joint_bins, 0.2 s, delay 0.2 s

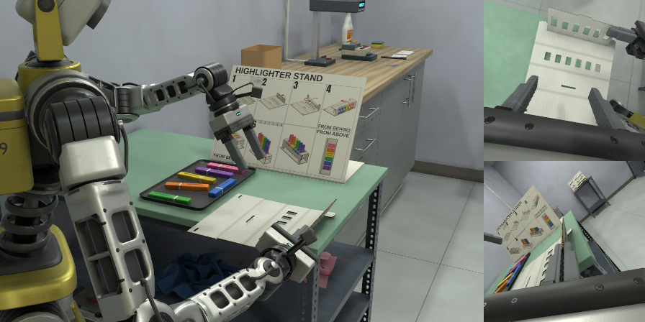R joints 4 31 -30 97 -26 10 84, 501 -105 891, 79 61 1, 54 -69 -49, 2. L joints 56 41 -52 112 -113 81 6, 472 102 990, 31 -39 -87, -79 -62 0, 80. Torso joints 440. Base. Camera -81 -1064 1434, 39 86 -33, 91 -41 1

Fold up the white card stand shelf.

121 120 132 133 90 127 94 1 128 128 128 128 128 128 128 185 128 128 128 128
